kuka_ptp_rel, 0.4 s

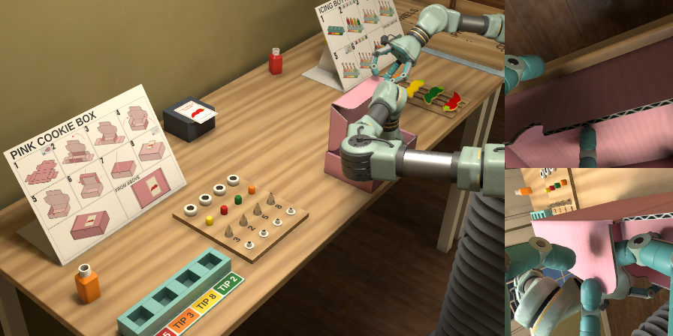R joints 91 30 -81 81 -76 63 -23, 597 10 227, 11 80 -59, -61 -41 -68, 27, tips 0 -21 132, 21 10 134, -17 12 132. L joints 79 29 -84 101 -132 110 141, 479 98 19, -4 -5 -100, -25 97 -4, 90, tips 0 53 147, 43 -25 147, -48 -29 147. Torso joints 306. Base. Camera -359 1406 1123, 59 -56 -59, -68 -73 1

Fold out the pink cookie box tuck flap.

R: PTP_REL {A1 1.41, A2 -2.18, A3 -1.02, A4 -5.75, A5 3.28, A6 5.64, A7 8.96}
R: GRIP(12.0)
R: SET_index({index_x -1.7, index_y 1.0, index_z -1.5})
R: SET_middle({middle_x -0.3, middle_y -0.9, middle_z 0.0})
L: GRIP(87.0)
L: SET_thumb({thumb_x 0.0, thumb_y -3.6, thumb_z -0.6})
L: SET_middle({middle_x 4.4, middle_y 4.1, middle_z 0.2})
